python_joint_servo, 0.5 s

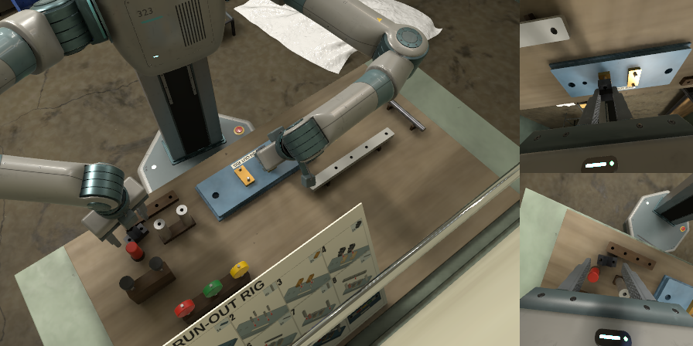R joints 114 50 -123 121 -78 77 40, 474 -293 81, -15 -7 -99, -41 91 0, 74. L joints 79 30 -83 106 113 -96 -93, 439 84 76, -52 -8 -85, 16 -99 0, 28. Torso joints 632. Base. Camera 959 -162 977, -46 20 -87, 45 89 -4
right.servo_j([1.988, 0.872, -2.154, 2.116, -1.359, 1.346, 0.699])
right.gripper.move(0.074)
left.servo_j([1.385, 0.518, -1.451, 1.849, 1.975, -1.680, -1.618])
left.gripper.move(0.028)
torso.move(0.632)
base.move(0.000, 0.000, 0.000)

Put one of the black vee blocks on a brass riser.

left.servo_j([1.364, 0.518, -1.459, 1.844, 1.951, -1.670, -1.629])
left.gripper.move(0.018)
